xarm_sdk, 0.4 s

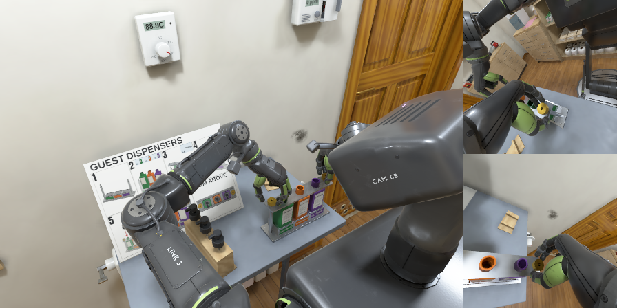R 406 -272 1047, -1 1 -100, 90 -43 -1, 30, tips 16 24 125, 24 69 125, 6 69 125, -10 40 66, -21 39 60. L 406 -66 1049, 0 1 -100, 64 77 1, 31, tips 16 -24 124, 23 -70 126, 6 -69 125, -10 -40 66, -22 -39 60. Base. Camera -63 295 1625, 73 -37 -58, -48 -87 -4
right.set_servo_cartesian([406.0, -271.6, 1047.0, -179.2, -0.3, 64.4])
right.set_gripper_position(265)
right.move_thumb(15.6, 24.2, 124.7)
right.move_index(24.1, 69.0, 125.2)
right.move_middle(6.3, 69.3, 125.0)
right.move_ring(-9.6, 39.8, 66.1)
right.move_little(-21.3, 39.3, 59.7)
left.set_servo_cartesian([406.3, -66.4, 1048.9, 179.6, -0.3, 140.0])
left.set_gripper_position(271)
left.move_thumb(15.6, -23.8, 123.9)
left.move_index(23.4, -69.7, 125.6)
left.move_middle(6.2, -69.2, 124.9)
left.move_ring(-9.6, -40.2, 65.8)
left.move_little(-21.7, -39.1, 59.5)
base.move(0.0, 0.0, 0.0)

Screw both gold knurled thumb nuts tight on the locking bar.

right.set_servo_cartesian([403.1, -272.4, 1051.3, -180.0, -0.7, 107.8])
right.set_gripper_position(262)
right.move_thumb(15.5, 24.4, 124.7)
right.move_index(24.1, 69.7, 125.1)
right.move_ring(-9.6, 40.6, 66.3)
right.move_little(-21.2, 39.3, 59.7)
left.set_servo_cartesian([403.1, -66.0, 1052.2, 179.8, 0.0, 181.6])
left.set_gripper_position(270)
left.move_thumb(15.4, -23.9, 123.9)
left.move_index(23.8, -70.1, 125.1)
left.move_ring(-9.7, -40.4, 65.0)
left.move_little(-21.5, -39.1, 59.6)
base.move(-0.1, -0.1, 0.0)
